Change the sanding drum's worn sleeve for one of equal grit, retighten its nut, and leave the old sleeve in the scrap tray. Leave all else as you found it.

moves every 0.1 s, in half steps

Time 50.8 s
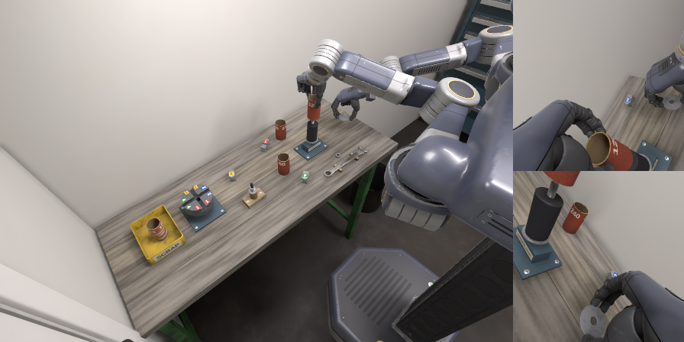C549 R570683468500600500412500547036t515521624i524571625m506571625r490543556l478542551e671617458 L535643443500600500514500401036t515480624i523429626m506430625r490457556l478459551e602610385

L500500497t501490498i499506499
L500510497503500500500t501489498
L499520494t501488498
L501526496503500500500
L500530497
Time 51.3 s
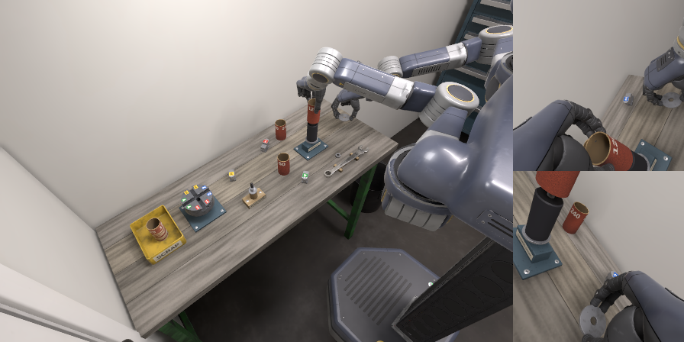C549 R570683468500600500412500547036t515521624i524571625m506571625r490543556l478542551e671617458 L535648443501600502514502401035t515479624i523429626m506429625r490457556l478459551e603613384

L500532497
L500538497e502516497
L500546497e504520495
L501552496e501526496
Ri498490497 L501554496e502530494
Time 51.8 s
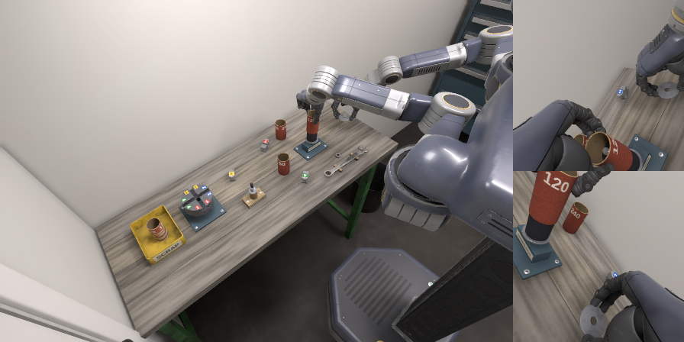C549 R570683468500600500412500547036t515521624i524571625m506571625r490543556l478542551e671618458 L535661443501600502514502401035t515479624i523428626m506429625r490457556l478459551e603619383

L500552497t501490498e502528494
L500542497t501488498i500508498m500506498
L500530497t501490498i500507498m500505498
L501514496
hold
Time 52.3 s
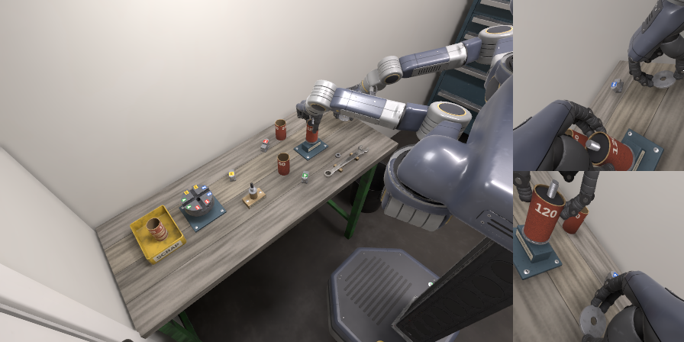C549 R570683468500600500412500547036t515520624i524571625m506571625r490543556l478542551e671618458 L535669443500600502514502401035t515479624i524429625m506429625r490457556l478459551e603624382

Lt501488498
Lt501487498i499508499m500506499
L500500497t501490498i499506499m500505499
Lt500497500i500502500m500502500
Lt500501500i500499500m500499500
Lt500502500i500498500m500498500
L500496497t500503500i500497500m500497500
L500484497t500504500i500496500m500496500
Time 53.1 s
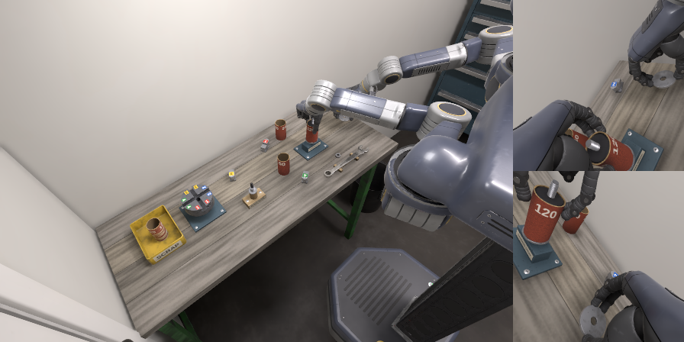C549 R570683468500600500412500547036t515520624i524571625m506571625r490543556l478542551e671618458 L535670443500600502514502401040t515481624i524426626m506427625r490457556l478459551e603624382

L500466497t500511500i500488500m500488500r500500503l500500503
L500446497t500518500i500481500m500481500r500501504l500501503
R500496497 L501432496m500484500r500502507l501502506e499460509
R500484497 L497428490r500501504e499456509
R501466496 L491434481500496500500i499498500m500497500r499500503l500500503e494464508
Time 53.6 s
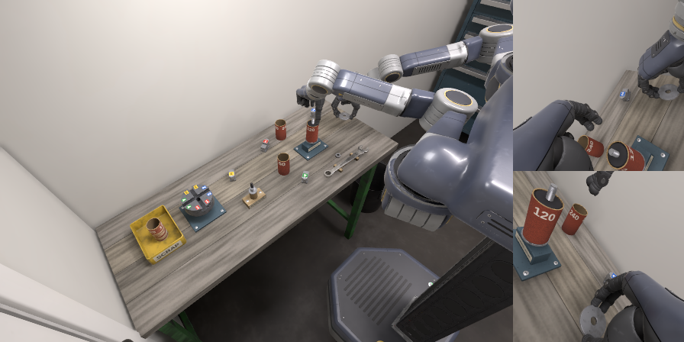C549 R570682469500600500412500547036t515520624i524571625m506571625r490543556l478542551e671617458 L535655443500600502514502401078t514500624i524406626m506407625r490459562l479461557e603616383

R501444496 L481452462500492500500r500500502l500500502e496476505
R500424497 L475472442500490500500r500500502l500500502
R500414497e503452502 L466486424500488500500r500500502
R496410495t502517497m500493498 L459492414498484499500r500500502
R482418487t502519496i499489498m500492498e486452505 L455496406498482499500r500501501
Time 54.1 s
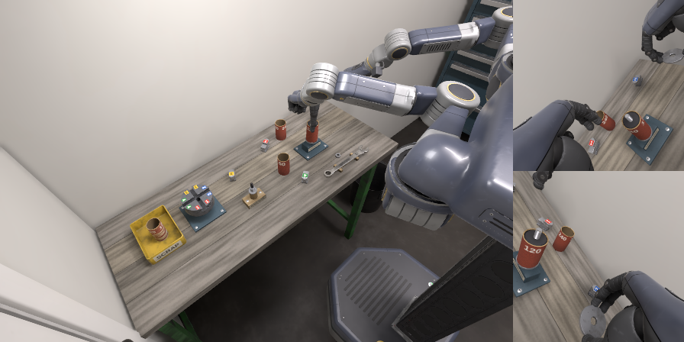C549 R569660468500600500412500547036t515520624i524571625m506571625r490543556l478542551e672605458 L526647424501600502526501404080t514501624i523406626m506406626r490459566l478461559e603612384

R466434475t502522495i499488497m500491497e463458510 L453498404497484500500
R446460466500502500500t503523494i498487497e441472517 L453494404499484502500
R431484455500504500500e426484521 L453494404500482500500
R421496448500504500500t503522495e407490519 L453496404498482499500
R418502446500504500500e405494515 L454496403498482499500
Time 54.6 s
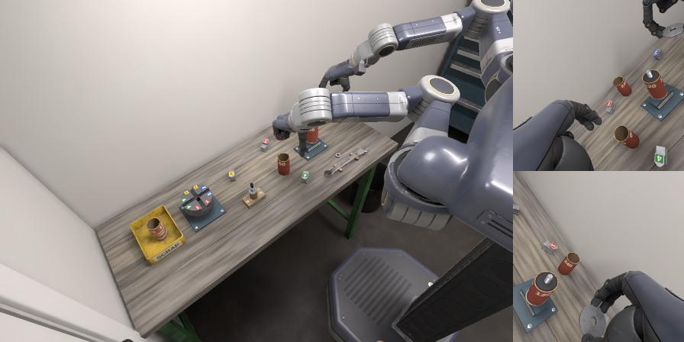C549 R554653458500600500413500549035t516521624i524571625m506571625r490543556l478542551e654598462 L514646400500600501541501409080t514501624i523406626m506406626r490460566l478461559e594611389

R421504448502504501500t501514497i499491498m500495499e405498508 L456494404498482499500
R432504454502504501500e413502501 L456494407497482500500
R449502465e437502499 L458496411499484502500
R468502477500502500500e460500498 L463496421500486500500
R487500488 L473498441498490499500e441466509
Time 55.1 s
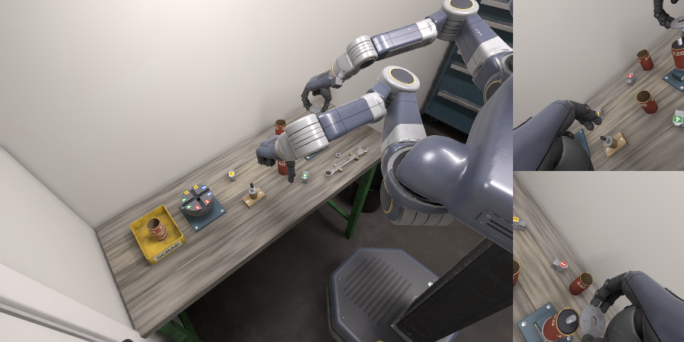C549 R537654448500600500414500552036t515521624i524571625m506571626r490543556l478542551e634597462 L502645374500600501556501417080t514501624i523406626m506406626r490460566l478461559e573606396

R498498496 L484498461498494499500e468458504
L494498481e489472502
Le497494500
hold
hold
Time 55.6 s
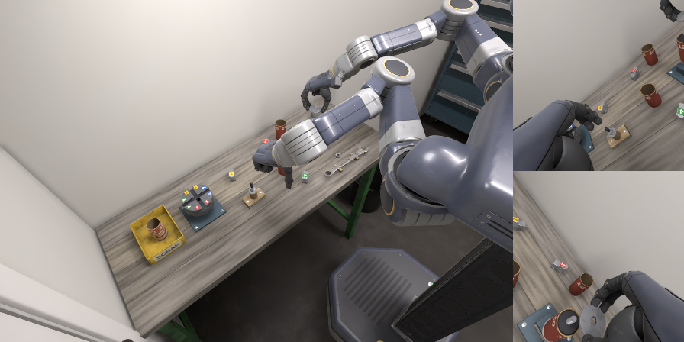C549 R537654448500600500414500552036t515521624i524571625m506571626r490543556l478542551e634597462 L500645371500600500557500418080t514501624i523406626m506406626r490460566l478461559e568600396

hold
hold
L501498498
hold
R501500498
L501500498
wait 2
R495504489
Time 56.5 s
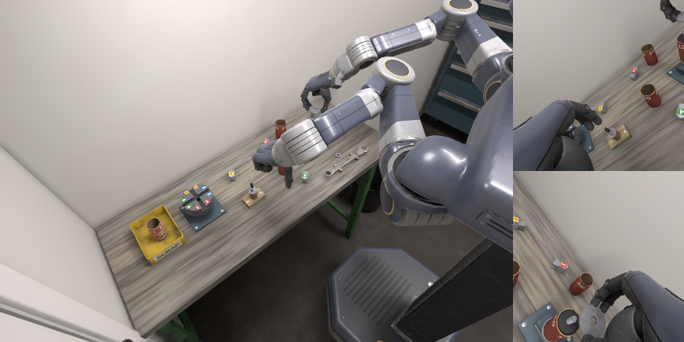C549 R537654448500600500414500552036t515521624i524571625m506571626r490543556l478542551e634597462 L500645371500600500557500418080t514501624i523406626m506406626r490460566l478461559e568600396

R491510481
R491514479
R492512480
R495510486
R499508494
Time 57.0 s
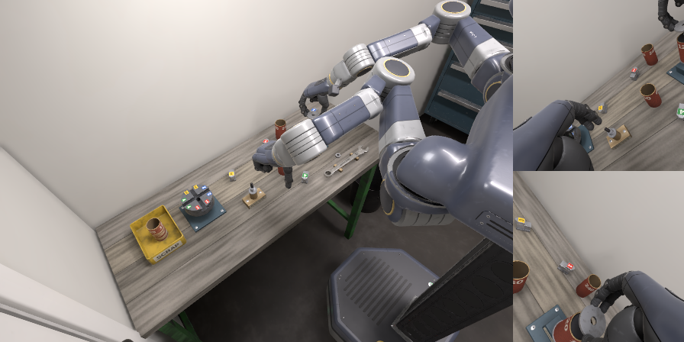C549 R535657444500600500414500552036t515521624i524571625m506571626r490543556l478542551e630599462 L500645371500600500557500418080t514501624i523406626m506406626r490460566l478461559e568600396

R501508498
R501512498
R501518498
R501520498e497510500
R501520498e496506499
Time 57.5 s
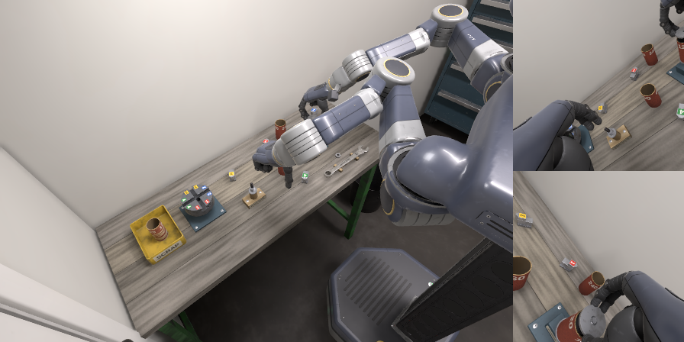C549 R535662444500600500414500552036t515521624i524571625m506571626r490543556l478542551e630602462 L500645371500600500557500418080t514501624i523406626m506406626r490460566l478461559e568600396

R500518497
R501512496
hold
R501498498
R501498498
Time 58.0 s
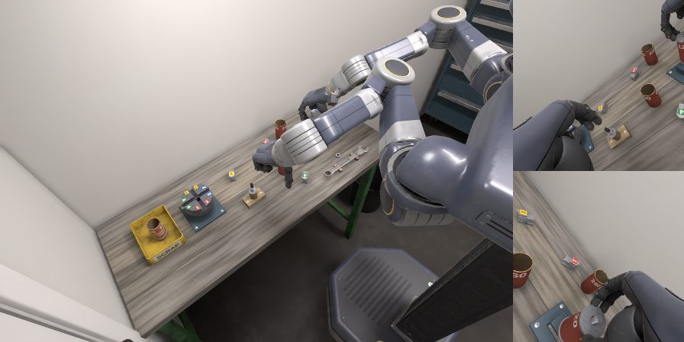C549 R535665444500600500414500552035t515521624i524571625m506571626r490543556l478542551e629603462 L500645371500600500557500418080t514501624i523406626m506406626r490460566l478461559e568600396

Rt501511498i499493498m500495498
R501500498t500504500i500498500m500498500
Rt500499500i500501500m500501500
Rt500498500i500502500m500503500
R501496498t500497500i500503500m500504500
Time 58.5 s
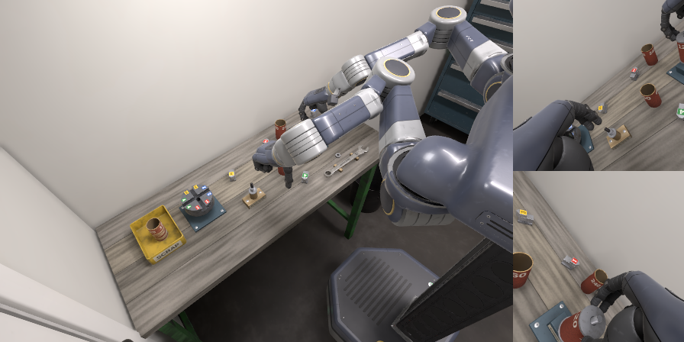C549 R535665444500600500414500552039t515518625i524572625m506572626r490543556l478542551e629603462 L500645371500600500557500418080t514501624i523406626m506406626r490460566l478461559e568600396

R501488498t500496500i500504500m500504500
R501478498t500490500i500512500m500512500r500498504l500499504
R500466497t500487500i500515500m500515500r500499504l500499503
R501460498t500490500r500498507l501498505
R501464498m500505500r500500504l500500503e500480497
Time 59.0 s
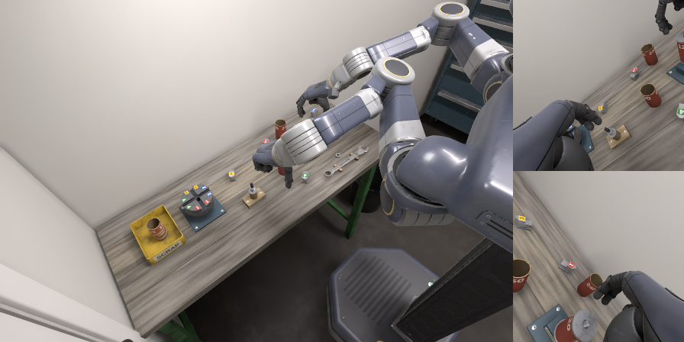C549 R535658444500600500414500552068t515506625i524588625m506588626r490541560l478540554e630600462 L500645371500600500557500418080t514501624i523406626m506406626r490460566l478461559e568600396

R501474498r500500503l500500503e501482498
R500486497r500500502l500500503
Rr500500502l500500502
R501498498
Rr500500501l501500501
Ri499500500r500499501
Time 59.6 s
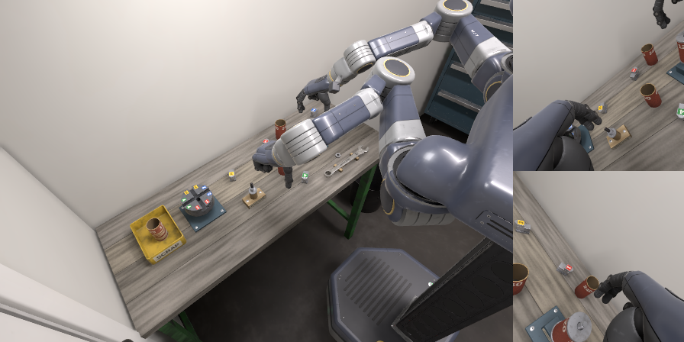C549 R535655444500600500414500552070t515504625i524589625m506589626r490541565l478540559e630597462 L500645371500600500557500418080t514501624i523406626m506406626r490460566l478461559e568600396

Rt500499500i498503501m499495498
Rt500494500i496508500m498477490
Rt500488499i494513499m499462473
Rt500486499i493513498m500463460l500499500
Ri498508498m499478463
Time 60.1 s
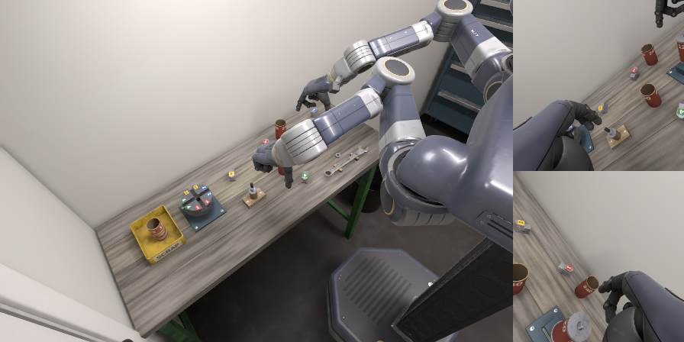C549 R535655444500600500414500552069t515493624i520602625m505551599r490540566l479540559e630597462 L500645371500600500557500418080t514501624i523406626m506406626r490460566l478461559e568600396

Rt500495499i497504499m501492477
Ri498501500
Rm501500496
hold
R502498497500498500500t500507501i499494501
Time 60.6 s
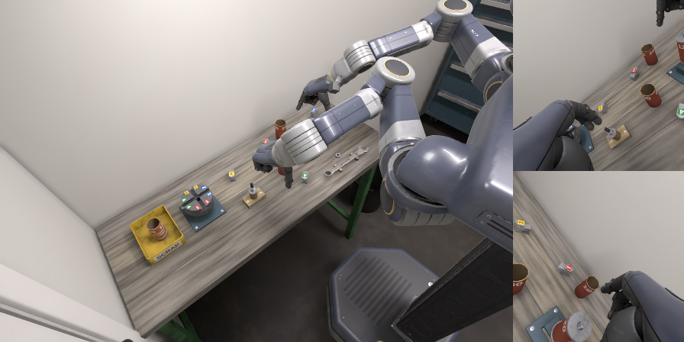C549 R535655444500600500414500552071t515488623i515604624m506544575r490540566l479539559e630597462 L500645371500600500557500418080t514501624i523406626m506406626r490460566l478461559e568600396

R507498493500490500500t500512501i499488501
R515500489500480500500t500512501i500488501
R526500484500470500500t500511498i500492499
R533498482499460502500t500511492i500492490e546510504
R535498479499452502500t501513483i500490484e552512503
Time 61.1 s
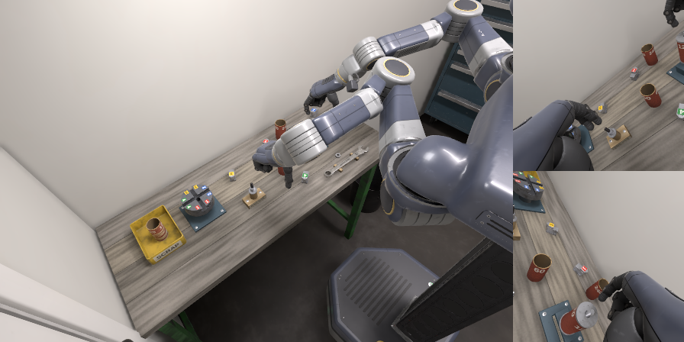C549 R541655440500600500404500526041t515508620i515584621m506544575r490540566l479539559e638599463 L500645371500600500557500418080t514501624i523406626m506406626r490460566l478461559e568600396

R536498477500448500500t501510485i501490484
R539500476500448500500t501511490i502491491
R539500476500448500500t500504498i500501500
R538500478500448500500t500504499i500497500m500500498r500500499l500500499
R536508477500446500500t500503499i500495499m500500499r500500501l500500501e526534499
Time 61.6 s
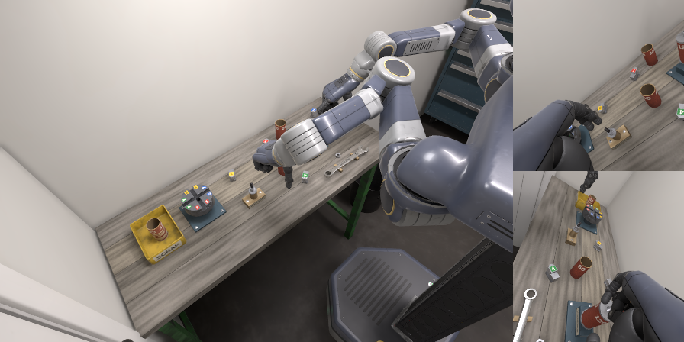C549 R551655435499600500402499482027t516519607i516577610m506544574r490540565l478539559e651607463 L500645371500600500557500418080t514501624i523406626m506406626r490460566l478461559e568600396

R538528475500446500500i500498498r500500501l500500501
R534552480500456500500t500503500i500497499m500500501
R522578486501470498500t500500499i501496499l501500500e509556494
R511594491501482498500t500504499i501491497m500500498r500500497l501501498e500550493
R504592495t501500500i500499500m499500500r500500499l501500500
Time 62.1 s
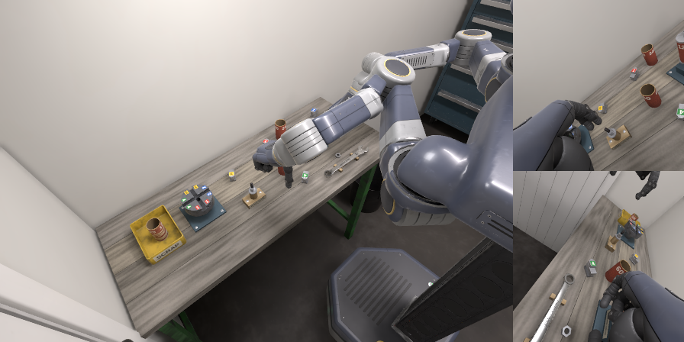C549 R558674431500600499414500449017t516524606i517567606m506544573r490540565l479539559e655620462 L500645371500600500557500418080t514501624i523406626m506406626r490460566l478461559e568600396

R501586498t501500501m500500501r500500501
R501580498r500500501
R501568498e499532492
R501548498
R501528498
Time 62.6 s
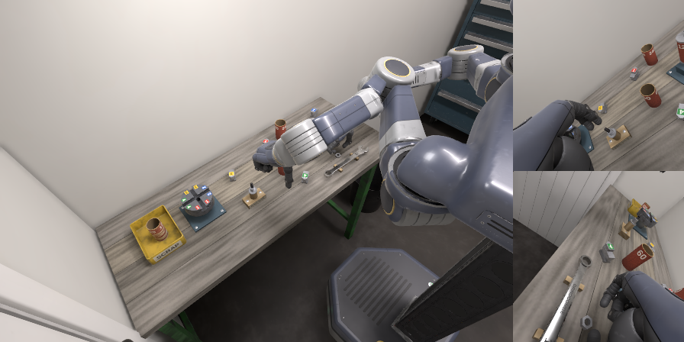C549 R558692431500600500414500449019t517523607i517570608m506544575r490540566l479539560e655631459 L500645371500600500557500418080t514501624i523406626m506406626r490460566l478461559e568600396

R500512497
hold
hold
R500506497
R500516497
R500522497
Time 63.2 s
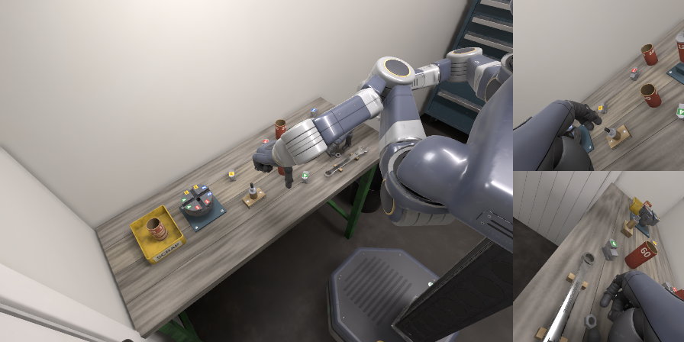C549 R558695431500600500414500449019t517523607i517570608m506544575r490540566l479539560e654633458 L500645371500600500557500418080t514501624i523406626m506406626r490460566l478461559e568600396

R500524497
R501520498
R501516498
R501508498
hold
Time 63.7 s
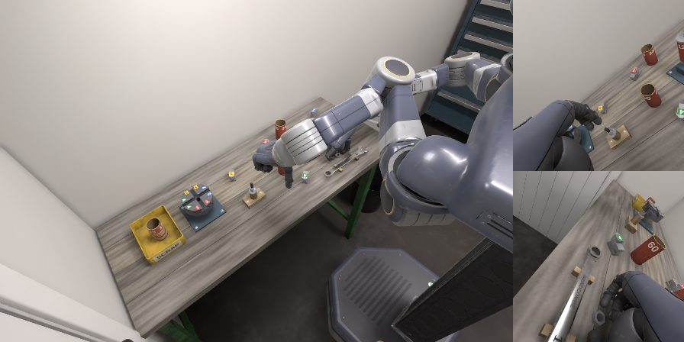C549 R558700431500600500414500449019t517523607i517570608m506544575r490540566l479539560e654636457 L500645371500600500557500418080t514501624i523406626m506406626r490460566l478461559e568600396

hold
R500500497t500509499i501492500
R500502497t500508499i500498499m500500499
Rt500507498i501494498m500500497r500500498l500500498
R501500498t501509496i502491496r500500497l500500497
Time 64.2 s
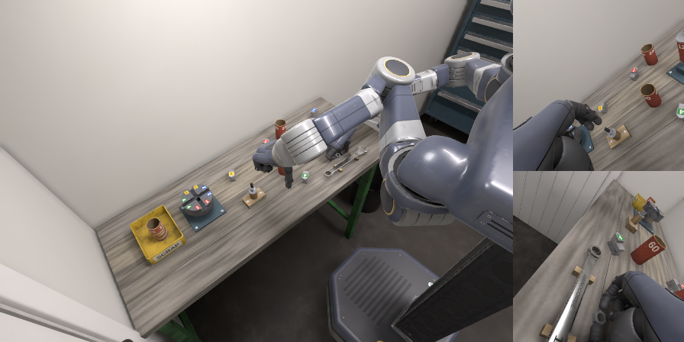C549 R558700431500600500414500449010t517530606i517566607m506544573r490540565l479539559e654636457 L500645371500600500557500418080t514501624i523406626m506406626r490460566l478461559e568600396

Rt501509496i502490496m500500497r500500497
Rt501508497i501492497m500500497r500500497l501500497
Rt501508497i501491497m500500497r500500497
R500496497t501509497m500500497r500500497l501501498
R500484497t501510496i502490496m500500497r500500497l500500498e498486506
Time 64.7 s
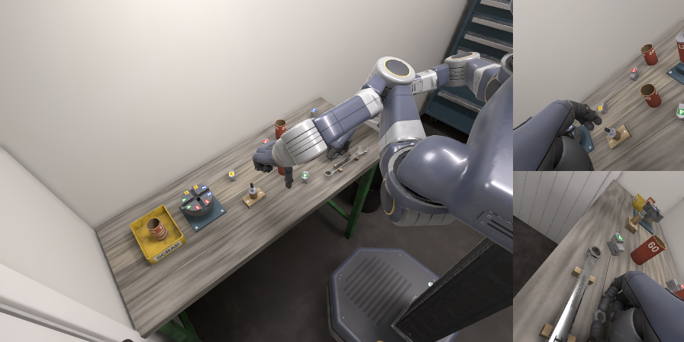C549 R558700431500600500414500449005t518533605i518562606m506544569r490540561l479539555e654636457 L500645371500600500557500418080t514501624i523406626m506406626r490460566l478461559e568600396

R500468497t501511495i502489496m500500497l500500498
R501446498i502489495m500500497r500501497l500500498
R501424498
R501406498t501512494i502489494m500501497l500501499e499452514
R500396497e497444515
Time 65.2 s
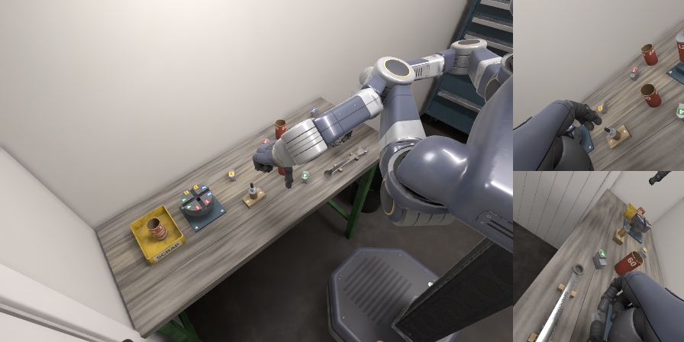C549 R558680431500600500414500449005t518534606i518561607m507544564r490541557l479540552e655627460 L500645371500600500557500418080t514501624i523406626m506406626r490460566l478461559e568600396

R500394497r499501499l500501499e496444512
R496398499e495446511
R483408507500498500500
R467422515500494500500r500502499l500501499
R446446527500488500500
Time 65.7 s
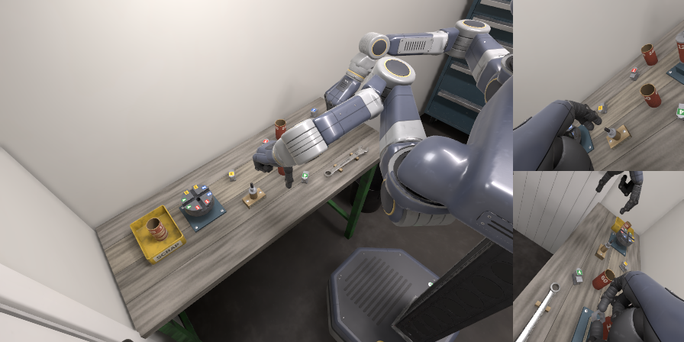C549 R554657433500600500415500447005t518534606i518561607m507545563r490542556l478541551e650614463 L501645371500600500557500418080t514501624i523406626m506406626r490460566l478461559e568600396

R430468538500486500500e423490504
R427482539500486500500e421490500
R434492534500488500500e429496496
R452504525500490500500
R471516516502494501500
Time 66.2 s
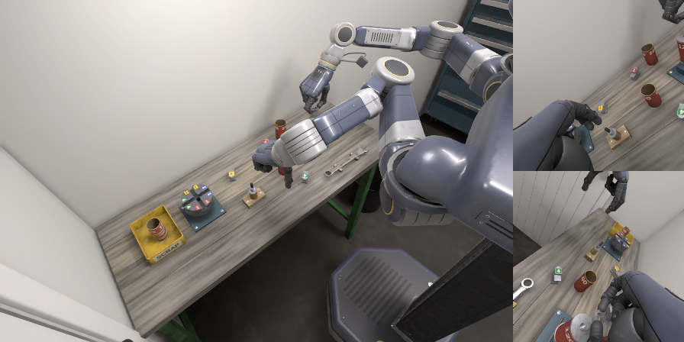C549 R536653443500600499423500436005t518534606i518561607m507545563r490543556l478542551e631612463 L500645371500600500557500418080t514501624i523406626m506406626r490460566l478461559e569600396

R487526508
R497528500
R501518498
R501504498
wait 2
R501508498501500496500
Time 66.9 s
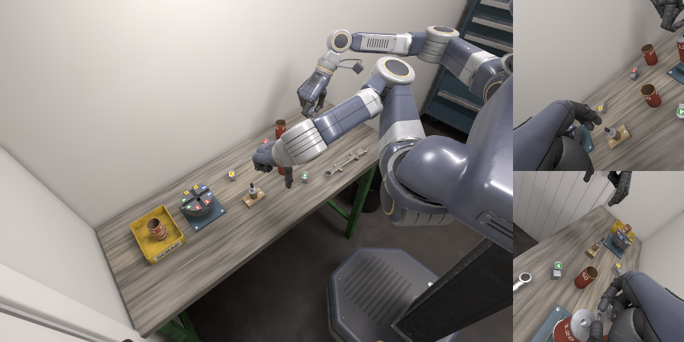C549 R535658444500600500423500436005t518534606i518561607m507545563r490543556l478542551e629615462 L500645371500600500557500418080t514501624i523406626m506406626r490460566l478461559e568600396

R501518498502500494500
R501522498502500494500
R501520498501500496500
R502516497e496502499
R501512498
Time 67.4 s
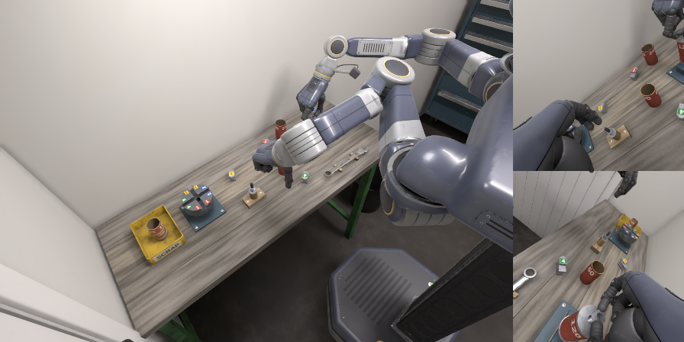C549 R535663444504600501423504436005t518534606i518561607m507545563r490543556l478542551e628616462 L500645371500600500557500418080t514501624i523406626m506406626r490460566l478461559e568600396

R501510498
R501508498
R501504498
R500500497500502500500
R501500498500516500500
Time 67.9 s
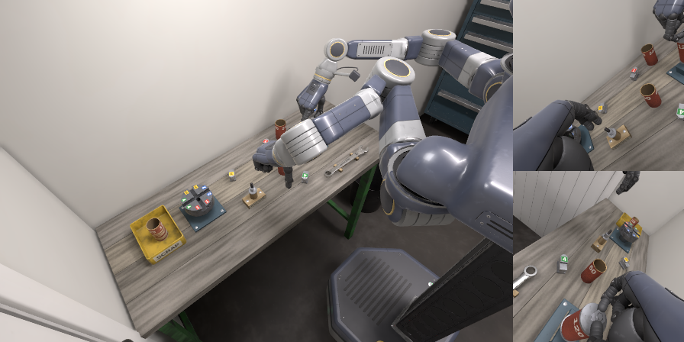C549 R535665444504600501423503436005t518534606i518561607m507545563r490543556l478542551e628617462 L500645371500600500557500418080t514501624i523406626m506406626r490460566l478461559e568600396

R501500498500536500500
R501500498500558500500e534476507
R501500498500572500500
R501500498500564500500
R501500498500546500500
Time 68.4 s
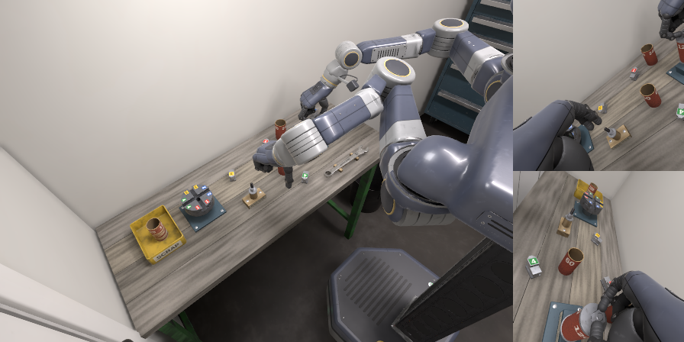C549 R535665444504600499403504478005t518534606i518561607m507545563r490543556l478542551e635611463 L501645371500600500557500418080t514501624i523406626m506406626r490460566l478461559e568600396

R501500498500524500500
R500500497500508500500
hold
hold
Rt501509496i501491496
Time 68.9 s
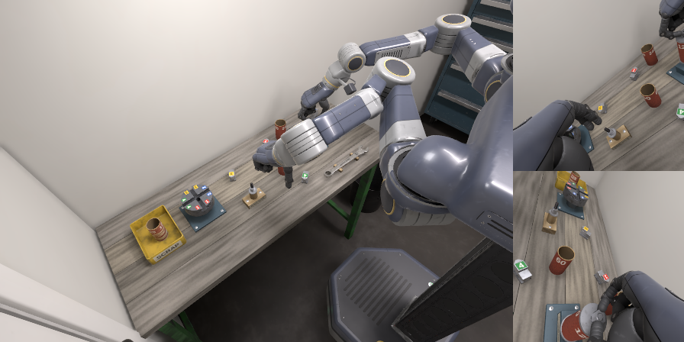C549 R535665444504600498400503493005t518534606i518561607m507545563r490543556l478542551e636609463 L500645371500600500557500418080t514501624i523406626m506406626r490460566l478461559e568600396

R500498497t500503499i500497499
R490496497502500504500t500499500i500501500e493494500
R480496493504500508500t500497501i500502500
R483496473t500498500i500504500
R491500454
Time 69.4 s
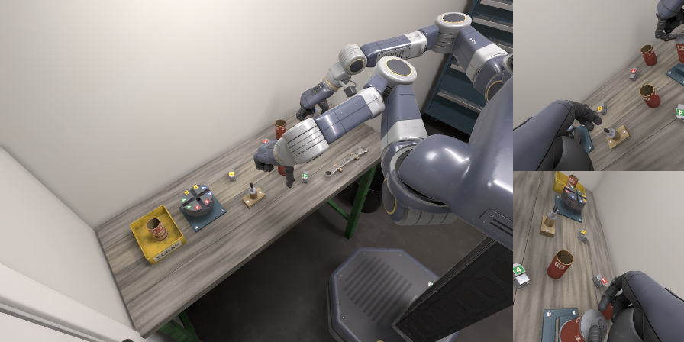C549 R533665441500600500400500493011t517529608i518564607m507545563r490543556l478542551e635608463 L501645371500600500557500418080t514501624i523406626m506406626r490460566l478461559e569600396

R514502461
R537500490t500500498m500499503r500499502l500499501
R532498523t500500499m500499506r500497503l501497503e536502501
R512498545r500498506l501498505e516506502
R499500556t500499500m500500506r500499504e507512500
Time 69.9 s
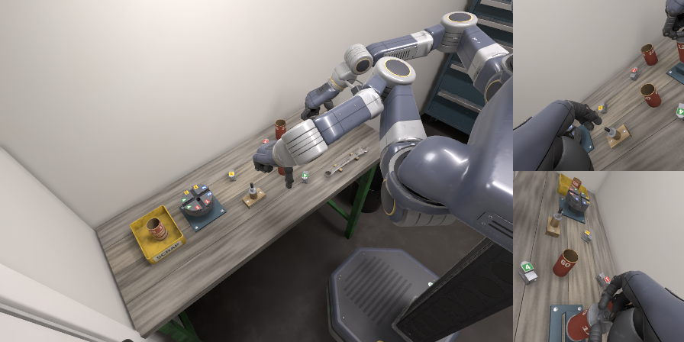C549 R537664442500600499400500492011t518529606i519567607m507544568r490540560l479539555e639608464 L501645371500600500557500418080t514501624i523406626m506406626r490460566l478461559e568600396

R493502564i499500501m500500505l500500502e500510500
R479504549i499496500r500500502l500500502e486504499
R465502507m500500502r500500503
R474498471m500500501
R491496447m500500501r500500502l501500502
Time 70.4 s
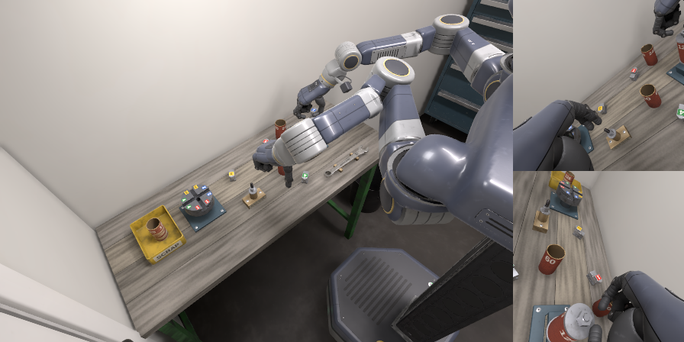C549 R532665447500600500400500493011t516528606i518565608m507543573r490541564l478539557e635609463 L500645372500600500557500418080t514501624i523406626m506406626r490460566l478461559e569600396

R502496440r500500502
R508498434l500500502
R523500445t508501500l500500501e513494502
R534500480t507502499e530496502
R526500522t502501500e533500502
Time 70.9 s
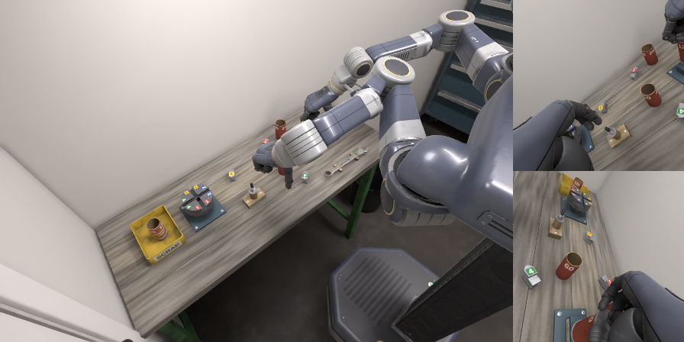C549 R538665438500600500400500493011t518529607i518565608m507543574r490541566l479539559e637607464 L500645370500600500557500418080t514501624i523406626m506406626r490460566l478461559e568600396

R508502547t500501500m500500501
R498500558t499500500
R496500564
R482502542i499497498
R465500504
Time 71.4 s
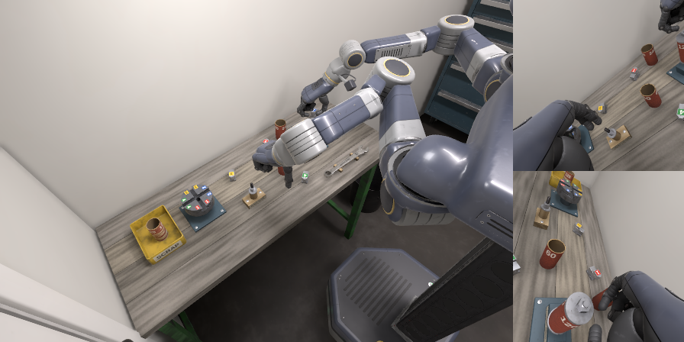C549 R535665450500600500400500493011t518529607i518565608m507543574r490541566l479539559e638610463 L500645371500600500557500418080t514501624i523406626m506406626r490460566l478461559e568600396

R472498470e467490498
R491498447
R503498441
R508500437
R521500446t508502499
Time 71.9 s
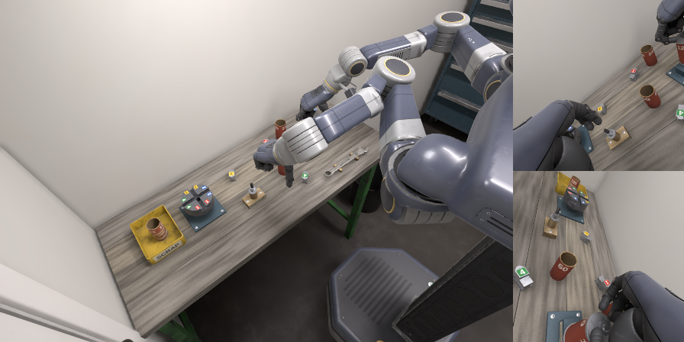C549 R534665439500600500400500493012t516528607i518565607m507543574r490541566l479539559e634607463 L501645372500600500557500418080t514501624i523406626m506406626r490460566l478461559e569600396

R534500483t505502499
R526500522t501501499e535502503
R509500549e517502500
R501500557t499500500
R496502564i500499500
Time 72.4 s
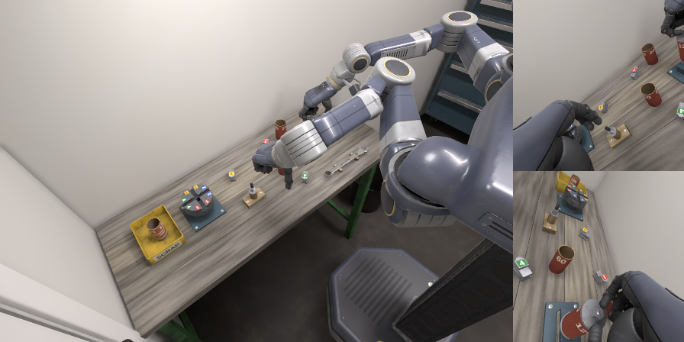C549 R537665447500600500400500493011t518529606i517567608m507543574r490541566l479539559e639607464 L500645370500600500557500418080t514501624i523406626m506406626r490460566l478461559e568600396

R481504543
R464500506i500499500
R472498470
R491496447
R503498441e491484499
